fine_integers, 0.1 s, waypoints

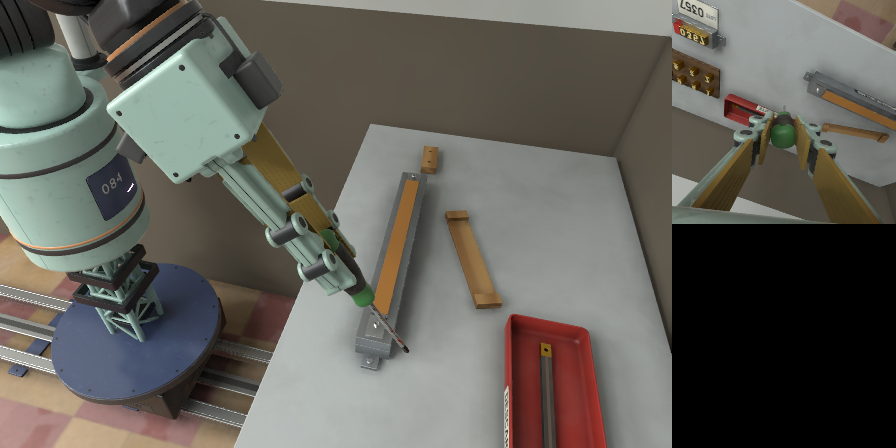R 722 -327 245, 55 1 -84, -23 96 -14, 32. Camera 815 -641 600, -20 70 -68, 96 27 -1
72151,-32691,24539,-3508,25397,-927,3231

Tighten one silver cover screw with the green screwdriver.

72093,-31550,24799,-9991,24448,-2214,10
